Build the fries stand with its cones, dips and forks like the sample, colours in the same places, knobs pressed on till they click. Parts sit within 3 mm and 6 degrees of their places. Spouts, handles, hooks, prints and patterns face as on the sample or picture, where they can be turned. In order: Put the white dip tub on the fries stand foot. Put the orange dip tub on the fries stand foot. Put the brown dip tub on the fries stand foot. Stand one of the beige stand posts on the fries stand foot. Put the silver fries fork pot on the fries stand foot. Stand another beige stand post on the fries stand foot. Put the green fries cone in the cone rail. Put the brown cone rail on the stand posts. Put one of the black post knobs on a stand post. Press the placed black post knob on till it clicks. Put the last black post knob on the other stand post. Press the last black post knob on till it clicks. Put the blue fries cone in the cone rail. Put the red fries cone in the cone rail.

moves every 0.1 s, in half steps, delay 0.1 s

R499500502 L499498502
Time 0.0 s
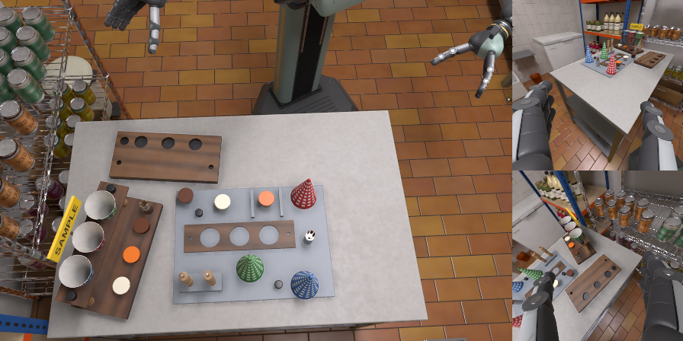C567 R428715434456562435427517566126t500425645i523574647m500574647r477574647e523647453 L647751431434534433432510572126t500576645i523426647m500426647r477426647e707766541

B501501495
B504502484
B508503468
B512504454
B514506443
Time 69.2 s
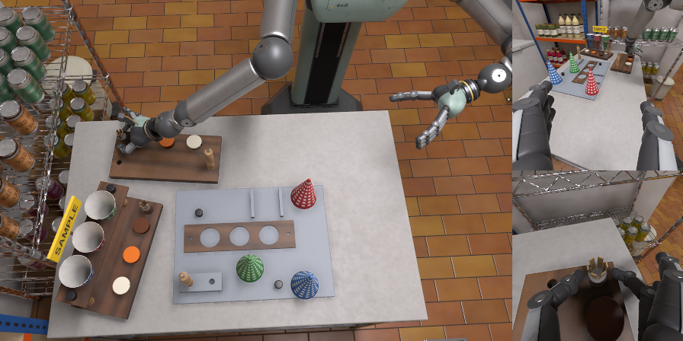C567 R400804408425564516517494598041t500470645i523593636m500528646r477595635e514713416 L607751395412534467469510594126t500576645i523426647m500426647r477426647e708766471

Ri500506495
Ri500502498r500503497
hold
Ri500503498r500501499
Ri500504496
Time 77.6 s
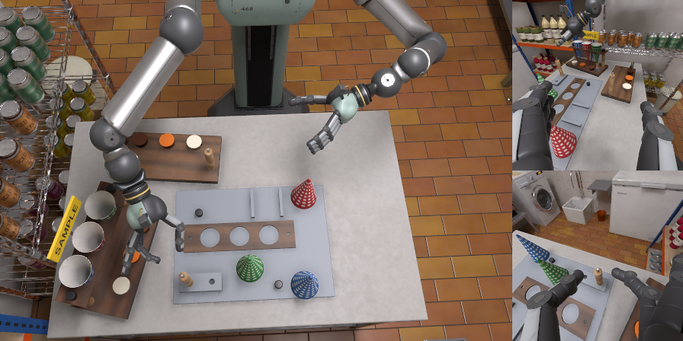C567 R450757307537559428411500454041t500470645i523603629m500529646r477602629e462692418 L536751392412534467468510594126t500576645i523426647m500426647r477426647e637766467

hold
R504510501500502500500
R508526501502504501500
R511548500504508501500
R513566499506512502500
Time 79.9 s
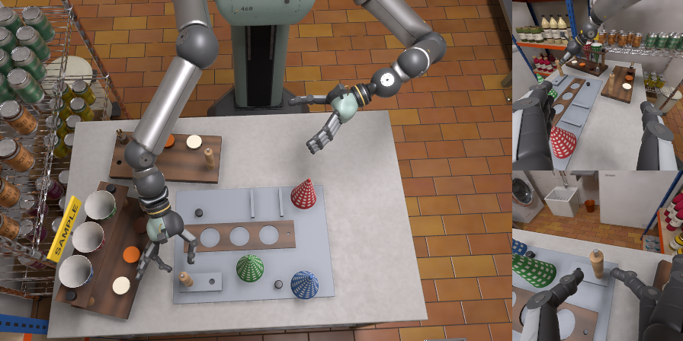C567 R454782304526564428406500466041t500470645i523603629m500529646r477602629e469704416 L537751392412534467468510594126t500576645i523426647m500426647r477426647e637766467

R505522481
R507520483e493540491
R506516485e495540491
R507516488
R504510491
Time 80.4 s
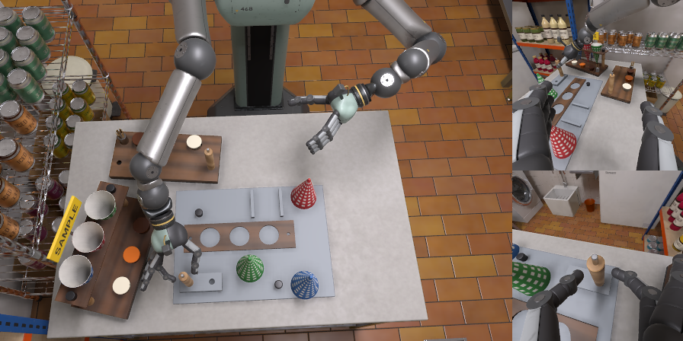C567 R456788298526564428406500466041t500470645i523603629m500529646r477602629e467712414 L537751392412534467468510594126t500576645i523426647m500426647r477426647e637766467

R500506494
R498502499
hold
Rt500501500m500499500
Rt500505500m500496500
Rt500508500m500492500
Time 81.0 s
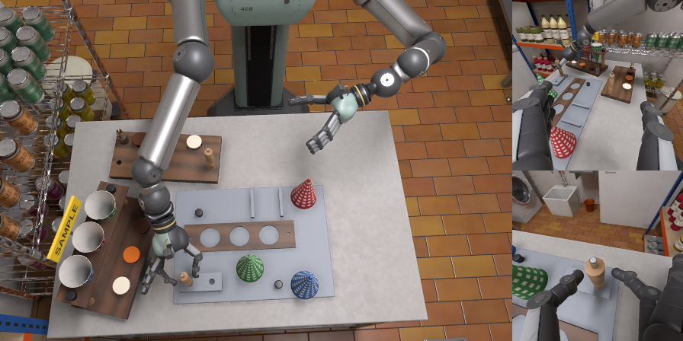C567 R457789297526564428406500467041t500470645i523603629m500528646r477602629e466714413 L537751392412534467468510594126t500576645i523426647m500426647r477426647e637766467

Rt500511500m500490500
Rt500511500m500489500
Rt500502500m500497500
Rt500509497i500496503m500485495r500496503
Rt500517493i500494505m500473487r500494505
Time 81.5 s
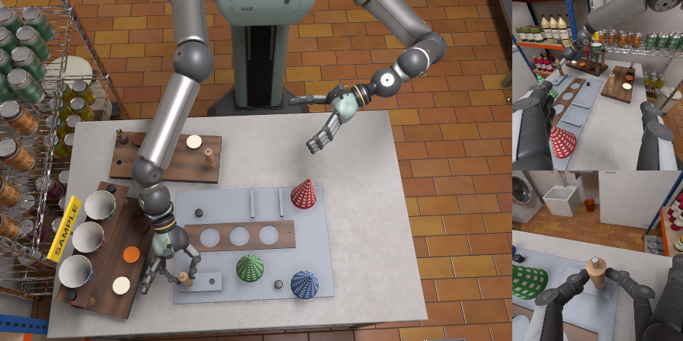C567 R457789297526564427406500466022t500480645i523602629m500519647r477602629e466714413 L537751392412534467468510594126t500576645i523426647m500426647r477426647e637766467

Rt500524489i500494505m500466481r500494505
Ri500494505r500494505
Rt500524489i500494505m500467482r500494505
Ri500493505r500493505
Ri500493504r500493504
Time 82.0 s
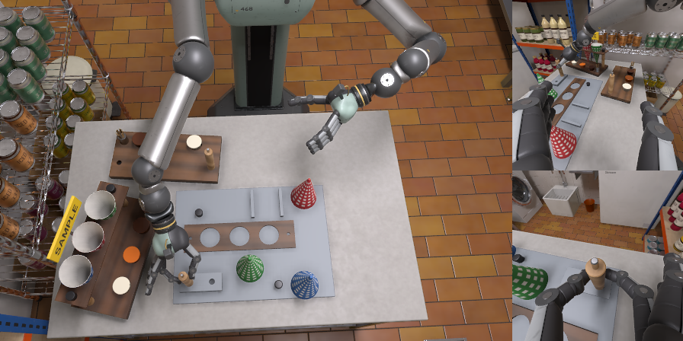C567 R457789297526564428406500466017t500481644i523594636m500516645r477594636e466714413 L537751392412534467468510594126t500576645i523426647m500426647r477426647e637766467

Ri500493504r500493504
Ri500493504r500493504e505520498
Ri500493504r500493504e516534498
R501500503502500501500i500493504r500493504e517540500
Re515540500
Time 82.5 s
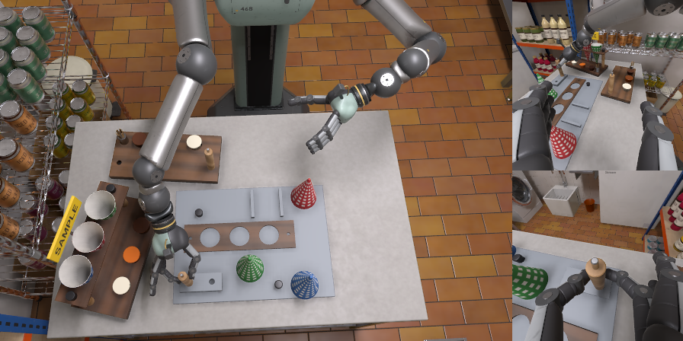C567 R456789297526564428406500466017t500482644i523583643m500516645r477583643e470719414 L536751392412534467468510594126t500576645i523426647m500426647r477426647e637766467

Ri500496502r500496502e514540501
Re511538504
Re513542501
Re509542504
Re509544504
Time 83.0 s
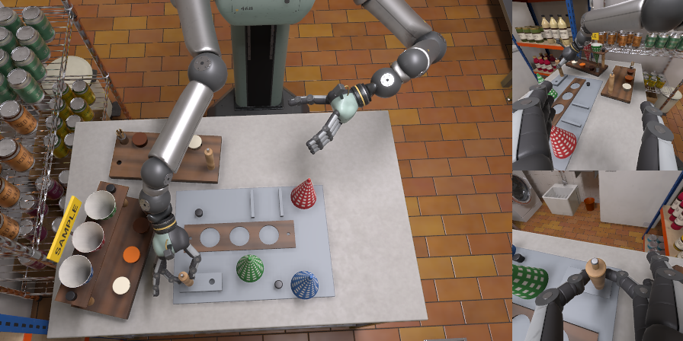C567 R457789297526565428406500466017t500482644i523578645m500516645r477578645e475729415 L537751392412534467468510594126t500576645i523426647m500426647r477426647e637766467

Re507542505
Re502540505
Re502540505
R497500503e502544507
Re497544507
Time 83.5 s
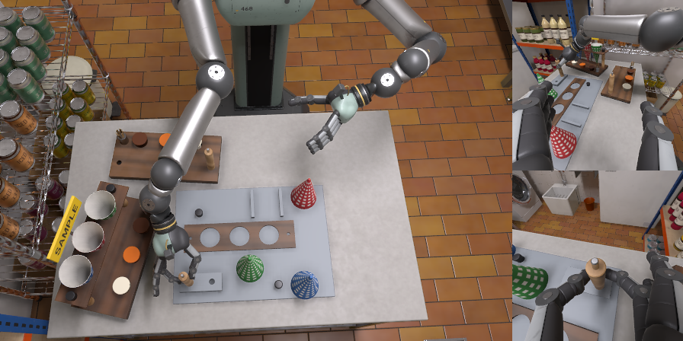C567 R457789297526565428406500466017t500482644i523578645m500516645r477578645e478740417 L537751392412534467468510594126t500576645i523426647m500426647r477426647e637766467

Re497540507
R497500503498502499500e496542509
Re494540509
Re488540508
Re486542509
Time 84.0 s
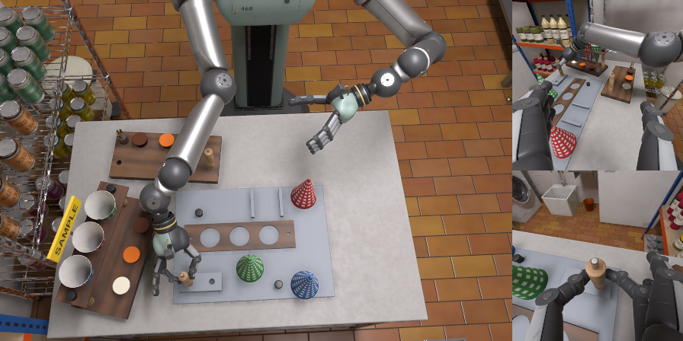C567 R457789297525564428406500467017t500482644i523578645m500516645r477578645e478751420 L537751392412534467468510594126t500576645i523426647m500426647r477426647e637766467

Re484538509
Re482536508
Re478534506
Re476532506
Re474530505
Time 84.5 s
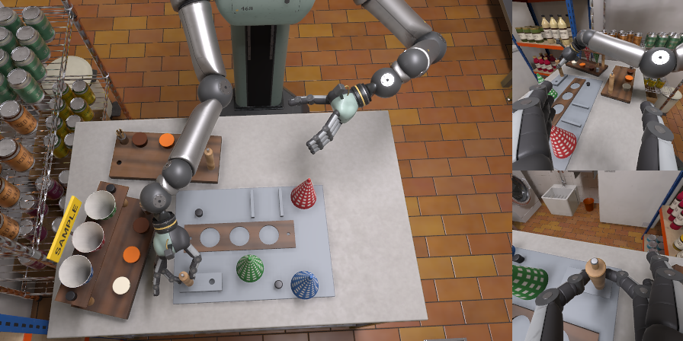C567 R457789297525564428406500467017t500482644i523578645m500516645r477578645e474762423 L537751392412534467468510594126t500576645i523426647m500426647r477426647e637766467

Re473528504
Re471524504
Re473518502
R496494500
R496486500
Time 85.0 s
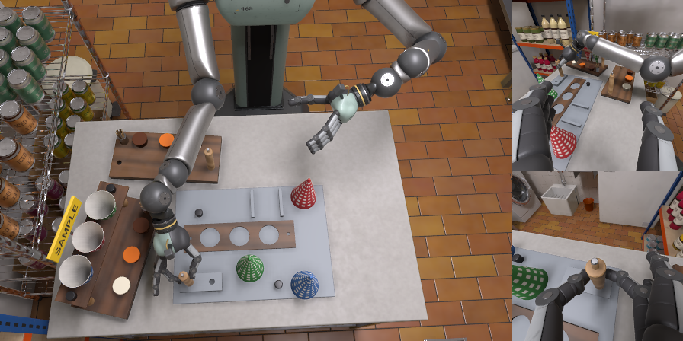C567 R457789297525564428406499467017t500482644i523578645m500516645r477578645e469768425 L537751392412534467468510594126t500576645i523426647m500426647r477426647e637766467

R496466500
R494448504
R492428510500502500500
R490414515500504500500
R481408527500506500500
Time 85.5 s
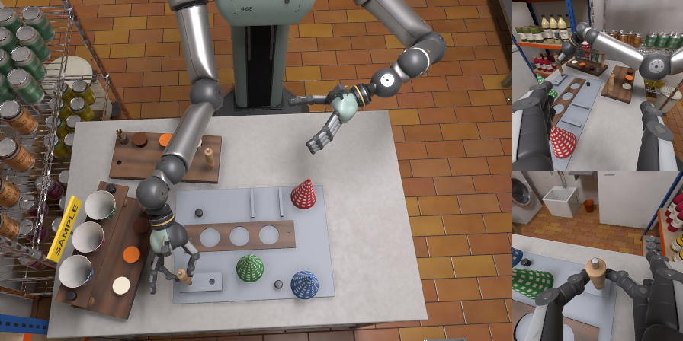C567 R456777298525564427405500468017t500482644i523578645m500516645r477578645e468765423 L537751392412534467468510594126t500576645i523426647m500426647r477426647e637766467

R473408541500508500500
R464414553500510500500
R458426563501510498500
R450434573501512498500
R446446578500512500500
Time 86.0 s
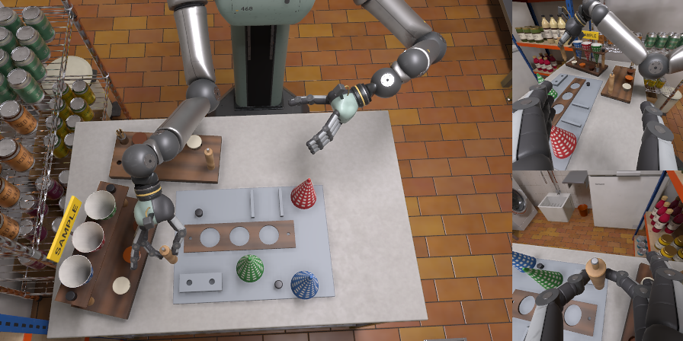C567 R448754311518564426403500476017t500482644i523578645m500516645r477578645e463768424 L537751392412534467469510594126t500576645i523426647m500426647r477426647e637766467

R443458581500514500500
R441468584500514500500
R441476586500514500500
R440484588501514498500
R437492589503514499500e453534527
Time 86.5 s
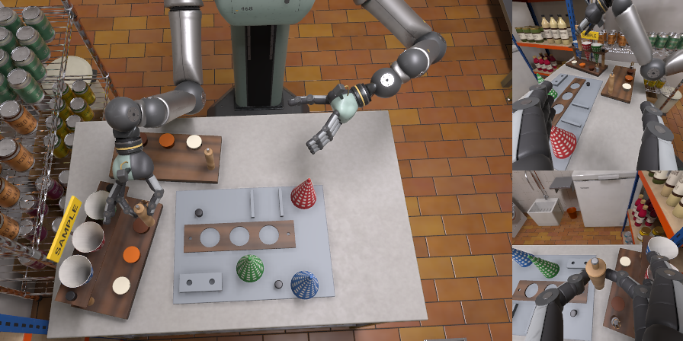C567 R433745334508564423401500489017t500482644i523578645m500516645r477578645e450778430 L536751392412534467469510594126t500576645i523426647m500426647r477426647e637766467

R437498589502514501500
R437506589500516500500
R437514589500516500500
R438522587502514501500
R441528586502514501500
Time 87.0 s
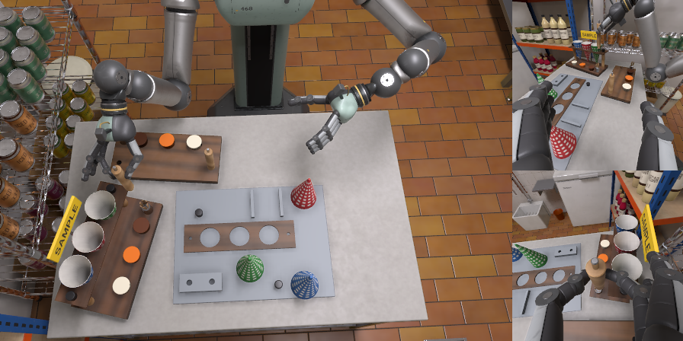C567 R417746358498564423400500503017t500482644i523578645m500516645r477578645e439789440 L536751392412534467469510594126t500576645i523426647m500426647r477426647e637766467

R441538584500514500500
R445546580500514500500
R451558575503514499500
R453568570502512501500
R460580559500512500500
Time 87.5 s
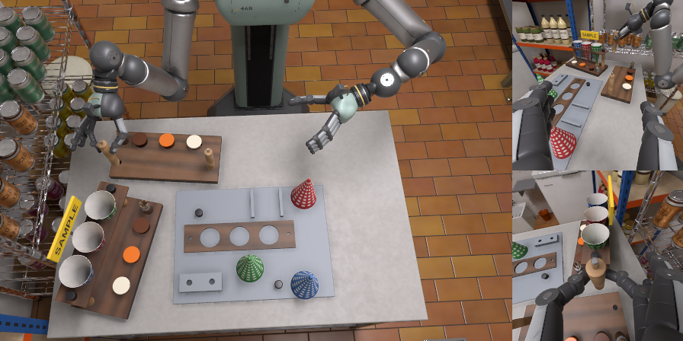C567 R403759380488564424401500516017t500482644i523578645m500516645r477578645e439801457 L536751392412534467468510594126t500576645i523426647m500426647r477426647e637766467

R468584548500510500500
R480582535502508501500
R487574523502506501500
R493552512500504500500
R496530505e519506516
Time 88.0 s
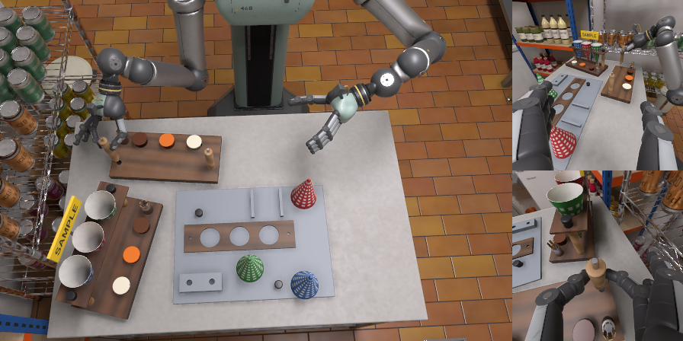C567 R396780389483564425403500522017t500482644i523578645m500516645r477578645e457807469 L536751392412534467468510594126t500576645i523426647m500426647r477426647e637766467

R497512503e496504511
R497502503502502501500e493502506
R499498502e497502503
R501498503500500500500e497500501
Re498500499
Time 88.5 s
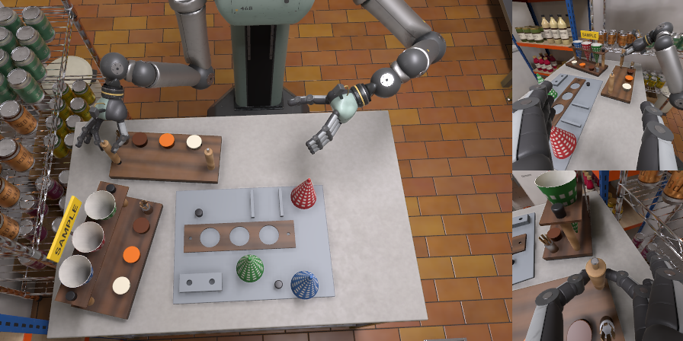C567 R396783390481564426403499524017t500482644i523578645m500516645r477578645e456808471 L536751392412534467468510594126t500576645i523426647m500426647r477426647e637766467

hold
hold
hold
R499500502
R499502502
R500506500
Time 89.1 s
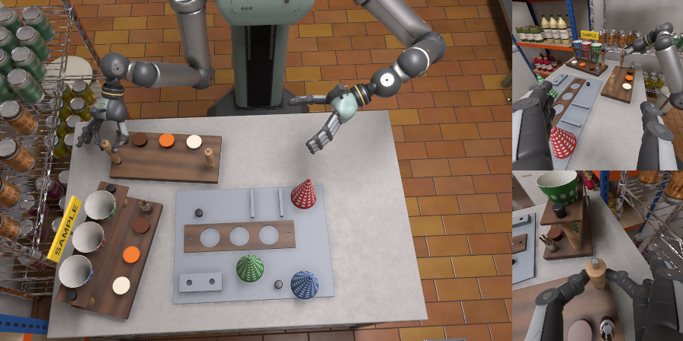C567 R396783390482564426403499523017t500482644i523578645m500516645r477578645e457808471 L536751392412534467468510594126t500576645i523426647m500426647r477426647e637766467

R500508500
R497510501
R497510503
R499510502
R501508503
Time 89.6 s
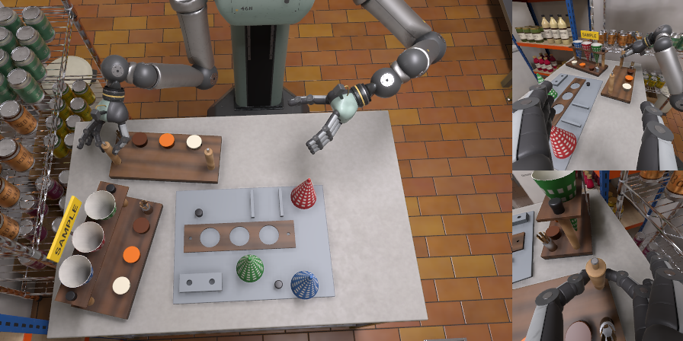C567 R396786390482564425403500524017t500482644i523578645m500516645r477578645e460807470 L537751392412534467468510594126t500576645i523426647m500426647r477426647e637766467

R499510502
R498512499
hold
hold
R498508499
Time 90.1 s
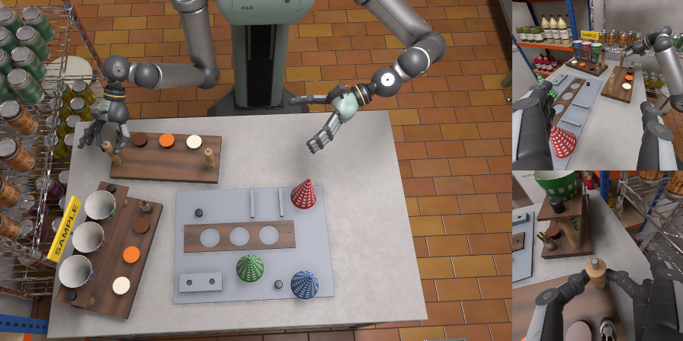C567 R396786390481564425403499524017t500482644i523578645m500516645r477578645e461807470 L537751392412533467468510594126t500576645i523426647m500426647r477426647e637766467

R498506499
R497504501
R497502501t500518492m500474488
Rt500506498m500491497
R500502500t500499500m500500501
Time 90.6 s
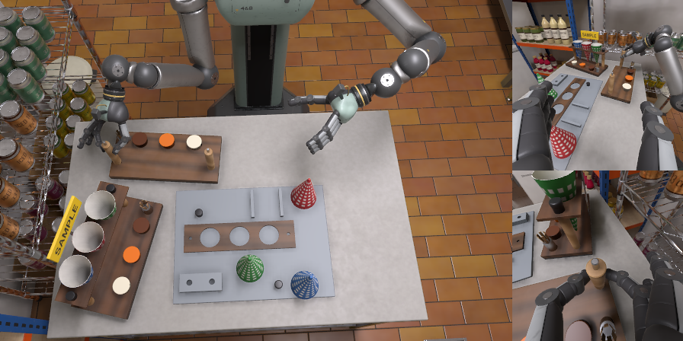C567 R396786390481564425403499524018t500482644i523578645m500517646r477578645e460807471 L537751392412534467468510594126t500576645i523426647m500426647r477426647e637766467

Rm500500499
Rt500499500m500500499
Rt500499500m500500499
Rt500497500m500502500
Rt500492500i500508496m500507500r500508496
Rt500490500i500514492m500509500r500514492
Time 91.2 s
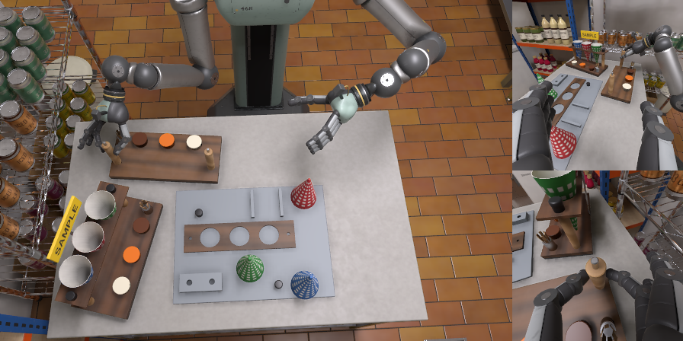C567 R396786390482564426403500523024t500478644i523578645m500520646r477578645e460807471 L536751392412534467468510594126t500576645i523426647m500426647r477426647e637766467

Rt500493501i500514492m500507501r500514492
Ri500513491r500513491
Ri500512491r500512491
hold
Ri500506495r500506495
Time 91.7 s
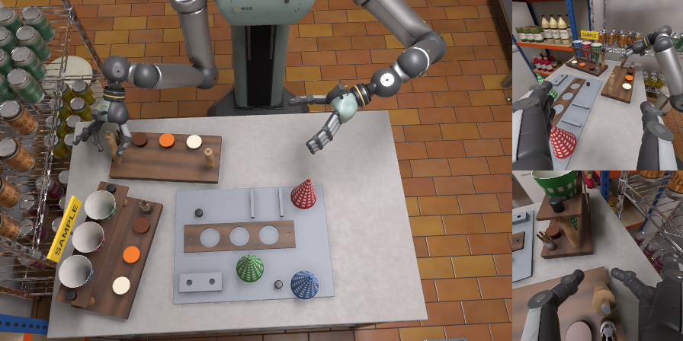C567 R396786390482564426403500523040t500470645i523598633m500528647r477598633e460807471 L536751392412534467468510594126t500576645i523426647m500426647r477426647e637766467

hold
hold
Rr500501499
hold
R499500502
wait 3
Re483504506
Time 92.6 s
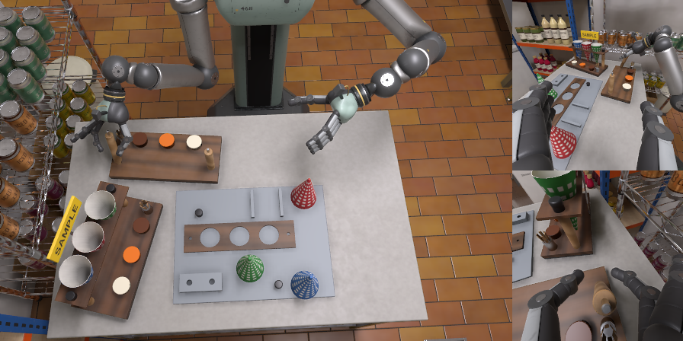C567 R396786390482564426403500523040t500470645i523602629m500528647r477603629e460807471 L536751392412534467468510594126t500576645i523426647m500426647r477426647e637766467

Re462508515
R497500503e448508518
Re443506519
Re441504518
Re437502518
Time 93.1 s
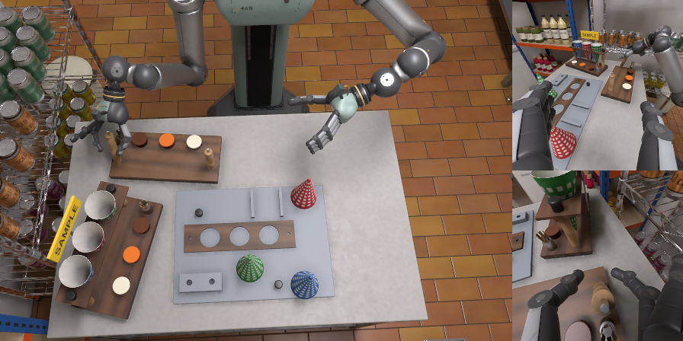C567 R396786390482564426403499523040t500470645i523602629m500528647r477603629e447809476 L536751392412534467468510594126t500576645i523426647m500426647r477426647e637766467

Re436498516
R499500504t500499500m500501500e443496514
R500500506e469496509
R498500510e497500503
R499500514496500500500
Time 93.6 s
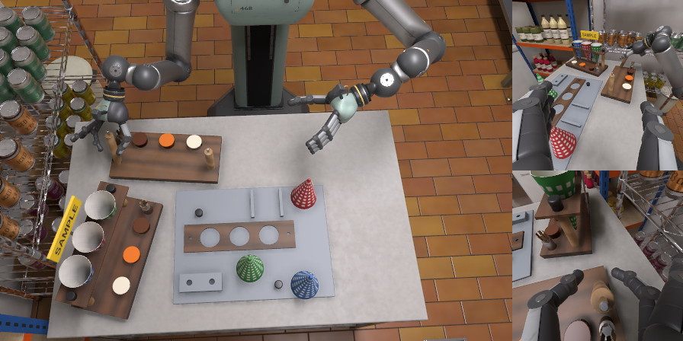C567 R396786390482564426403500523041t500470645i523602629m500529647r477603629e437809479 L536751392412534467468510594126t500576645i523426647m500426647r477426647e637766467

R497502518491500501500
R499502519485500500500e597498465
R501502520481500499500e621484444
R503504520480500501500e612472434
R502506516482500502500e578470444
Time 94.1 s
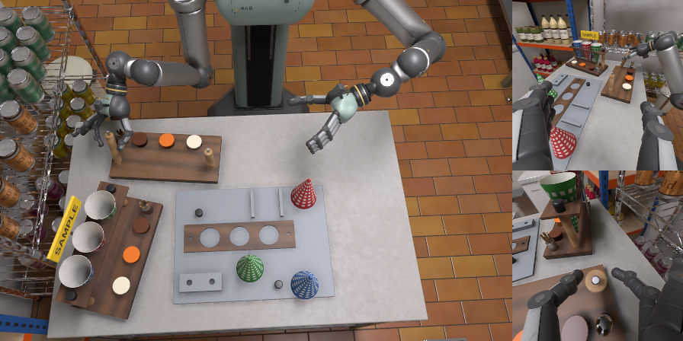C567 R396787395482553417403503523042t500469645i523602629m500529647r477603629e462806468 L537751392412534467468510594126t500576645i523426647m500426647r477426647e637766467

R501504509e536482469
R498500506497500501500e513492488
Re501498496
hold
hold
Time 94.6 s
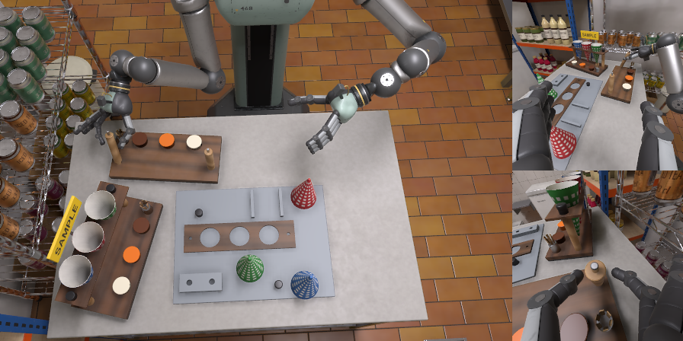C567 R396788396482549415403503523042t500469645i523602629m500529647r477603629e467804464 L536751392412534467468510594126t500576645i523426647m500426647r477426647e637766467

R499500502
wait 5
R500500504t500502500m500498500
Rt500506500m500495500
Rt500509500m500491500
Rt500511500m500489500
Rt500512500m500488500
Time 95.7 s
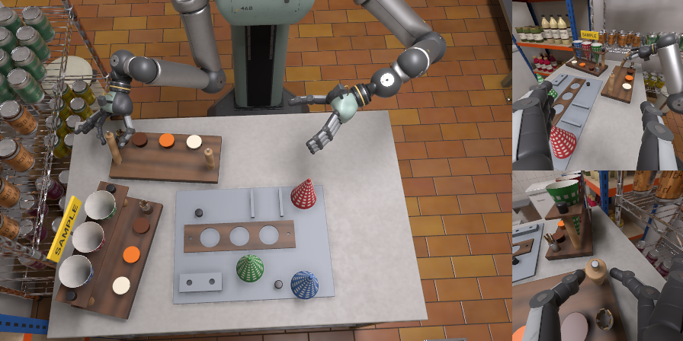C567 R397788397481549415403503523030t500475645i523602629m500523647r477603629e467804464 L537751392412534467468510594126t500576645i523426647m500426647r477426647e637766467

Rt500507498i500499501m500491497r500499501
Rt500515494i500495504m500479491r500495504
Rt500522489i500494505m500467482r500494505
Ri500494505r500494505
Rt500523489i500494505m500466481r500494505
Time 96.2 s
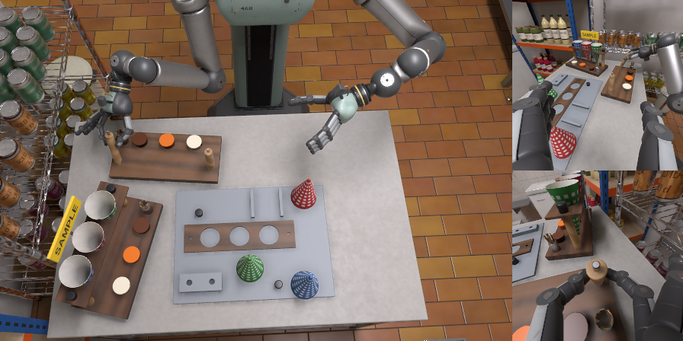C567 R396788397481549415403503523017t500482644i523598633m500517646r477598633e467804464 L536751392412534467468510594126t500576645i523426647m500426647r477426647e637766467

Ri500494505m500465481r500494505
Rt500523489i500493505m500465480r500493505
Ri500494504r500493504
Ri500497502r500494504
Ri500497502r500493504
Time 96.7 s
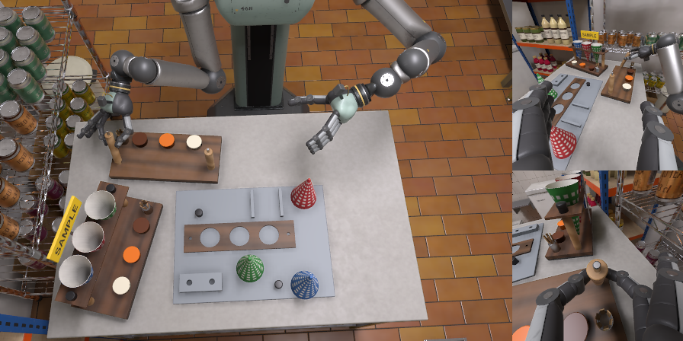C567 R396788397481549415403503523017t500482644i523589640m500517646r477588640e467804464 L536751392412534467468510594126t500576645i523426647m500426647r477426647e637766467

R499496504i500497502r500493504
Rr500496502
Rr500497501
Rr500497501
hold
Rr500497501
R499496502
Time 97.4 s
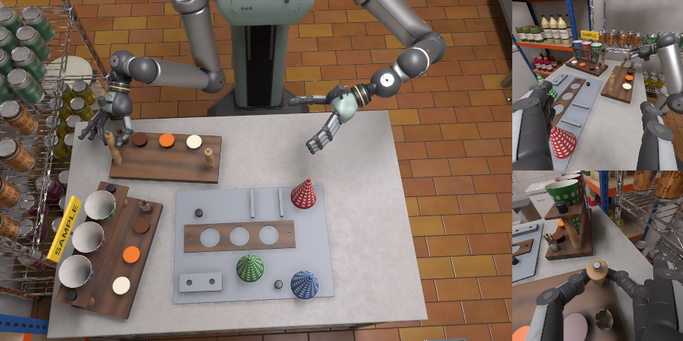C567 R396788397482549415403503523017t500482644i523586642m500517646r477579644e467804464 L536751392412534467468510594126t500576645i523426647m500426647r477426647e637766467

R500496500503500499500
R499496497509500499500e484512519
R496498494513500499500
R498496489513500499500
R498496489515500500500e427520544
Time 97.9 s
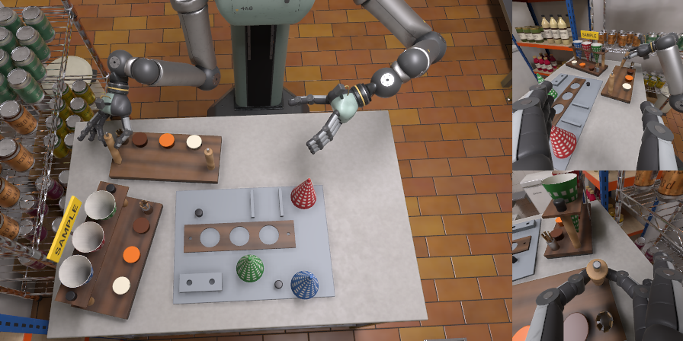C567 R396787395482556419403502523017t500482644i523586642m500517646r477578645e458808472 L537751392412534467468510594126t500576645i523426647m500426647r477426647e637766467

R499498487518500498500
R499498487516500498500
R499498487516500498500
R499500487516500498500
R497502490513500499500
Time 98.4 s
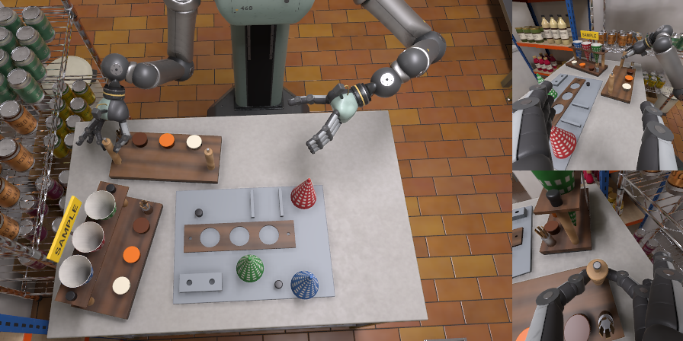C567 R396787391482569430403498523017t500482644i523586642m500517646r477578645e433808481 L536751392412534467468510594126t500576645i523426647m500426647r477426647e637766467

R498502495509500499500
R499502497505500498500
hold
R500504500501500498500
hold
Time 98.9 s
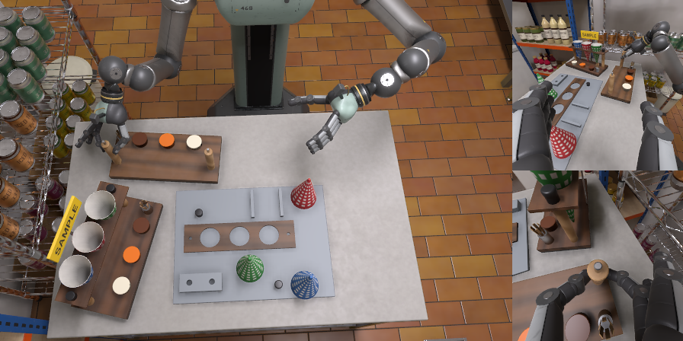C567 R396787390482572433403498523017t500482644i523586642m500517646r477578645e427807481 L537751392412534467468510594126t500576645i523426647m500426647r477426647e637766467

hold
R500500500502500501500
R501500498
R501500498504500501500
R503500499504500501500
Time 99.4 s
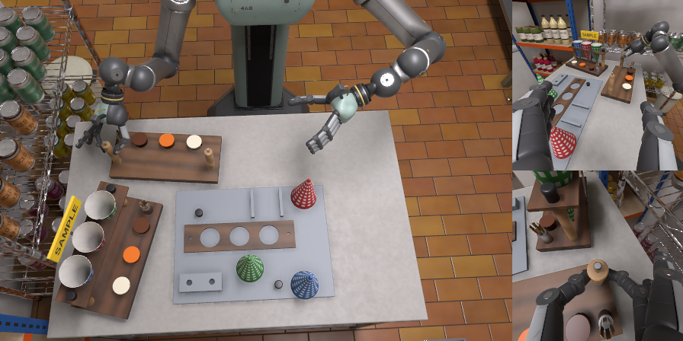C567 R396787390482574435403496523017t500482644i523586642m500517646r477578645e425806481 L536751392412534467468510594126t500576645i523426647m500426647r477426647e637766467

hold
R500502500500500500500
R498502499
hold
R500502500
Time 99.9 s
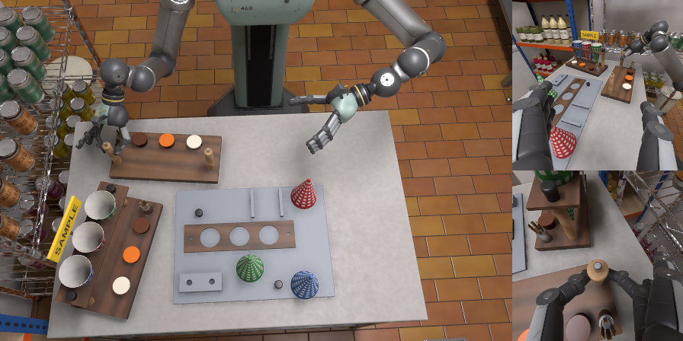C567 R397787389481574436403495523017t500482644i523586642m500517646r477578645e423806482 L536751392412534467468510594126t500576645i523426647m500426647r477426647e637766467

R500504500
R501504503
R501506503
R499506502
R497508501
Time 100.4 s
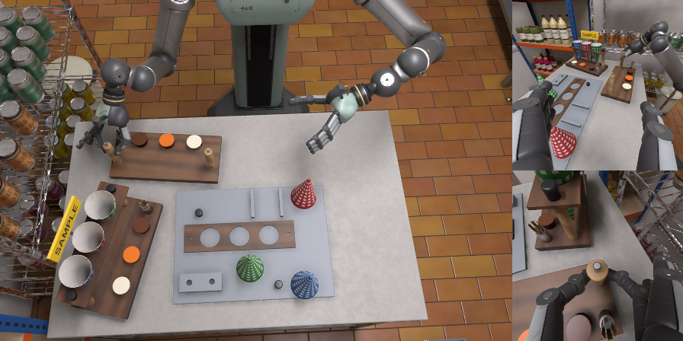C567 R397787389481574435403495523017t500482644i523586642m500517646r477578645e424806482 L537751392412534467468510594126t500576645i523426647m500426647r477426647e637766467

hold
Rm500464480
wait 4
R499502502
hold
R497500501t500517493m500471486
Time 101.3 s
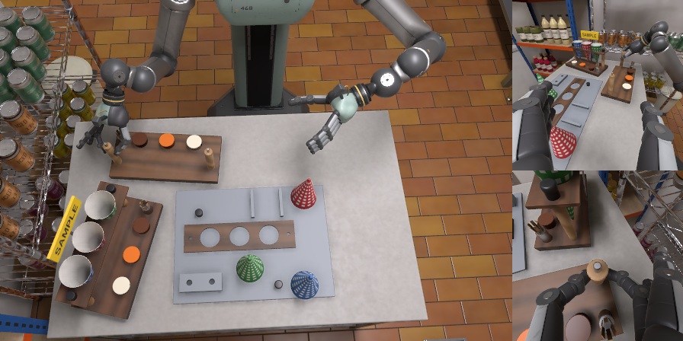C567 R397787389481574436403495523017t500482644i523586642m500517646r477578645e424806482 L536751392412534467468510594126t500576645i523426647m500426647r477426647e637766467

Rt500506498m500490497
Rt500499500m500500501
Rm500501500
R500500500
Rt500499500m500500499
R499498502t500497500m500502499
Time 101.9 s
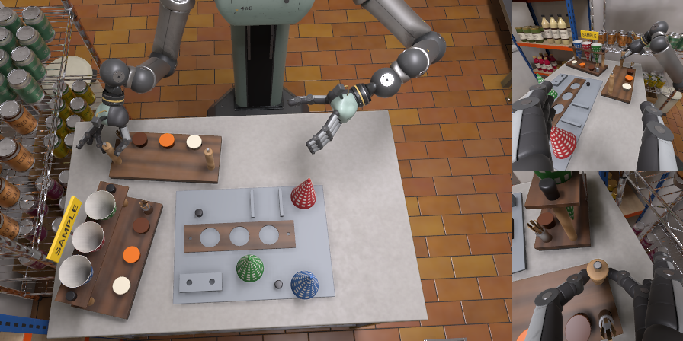C567 R397788389481574436403495523021t500480644i523586642m500520647r477578645e424806482 L536751392412534467468510594126t500576645i523426647m500426647r477426647e637766467

Rt500492500i500505496m500506499r500508496
Rt500489500i500509494m500510500r500514493
Rt500492500i500513491m500507500r500514492
Rt500496500i500510492r500513491
Ri500506495r500512491
